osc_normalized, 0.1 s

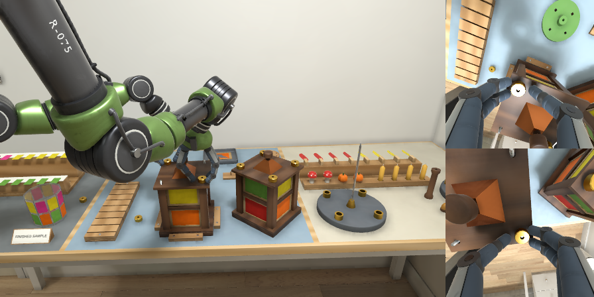R 494 -88 193, 3 -4 -100, 62 -78 5, 28, tips 0 -23 145, 12 22 146, -12 22 146. L 515 72 192, -4 3 -100, 83 -56 -5, 28, tips 0 23 145, 12 -22 146, -12 -22 147. Base. Camera -33 -633 624, 69 60 -42, 64 -77 -4

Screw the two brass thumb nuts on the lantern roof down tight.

[0.000, 0.000, 0.000, 0.000, 0.000, 0.000, 0.56, 0.000, 0.000, 0.000, 0.000, 0.000, 0.000, 0.000, 0.000, 0.000, 0.000, 0.000, 0.000, 0.000, 0.000, 0.000, 0.56, 0.000, 0.000, 0.000, 0.000, 0.000, 0.000, 0.000, 0.000, 0.000, 0.000, 0.000, 0.000]
